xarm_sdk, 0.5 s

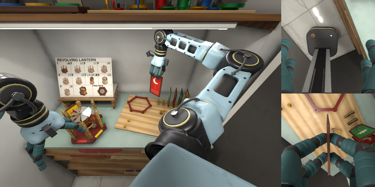R 286 -597 1148, 8 -5 -100, -22 -97 3, 0, tips 19 -6 129, 19 7 130, -19 8 130, -19 -6 130. L 403 -80 1114, 0 0 -100, 0 -100 0, 112, tips 19 66 131, 19 -66 131, -19 -66 131, -19 66 131. Base. Head -60 39. Camera 96 -77 1458, 39 -67 -63, -86 -50 0
right.set_servo_cartesian([286.1, -596.5, 1148.2, 178.2, -4.9, -12.6])
right.set_gripper_position(0)
right.move_thumb(18.8, -6.1, 129.3)
right.move_index(18.6, 7.2, 130.0)
right.move_middle(-18.6, 7.5, 130.1)
right.move_ring(-18.6, -5.8, 130.2)
left.set_servo_cartesian([403.4, -80.2, 1114.1, -179.9, 0.1, 0.0])
left.set_gripper_position(850)
left.move_thumb(18.6, 66.1, 131.0)
left.move_index(18.6, -66.1, 131.0)
left.move_middle(-18.6, -66.1, 131.0)
left.move_ring(-18.6, 66.1, 131.0)
base.move(0.0, 0.0, 0.0)
head.move(-59.8, 39.2)

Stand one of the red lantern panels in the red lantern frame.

right.set_servo_cartesian([283.6, -596.9, 1148.8, 178.2, -5.0, -12.5])
right.set_gripper_position(1)
right.move_thumb(18.8, 15.3, 115.4)
right.move_index(18.6, -26.6, 104.0)
right.move_middle(-18.6, -27.4, 103.7)
right.move_ring(-18.6, 28.5, 103.6)
left.set_servo_cartesian([401.0, -80.2, 1114.9, -179.9, 0.1, 0.0])
base.move(13.6, -2.7, 3.1)
head.move(-59.6, 39.2)
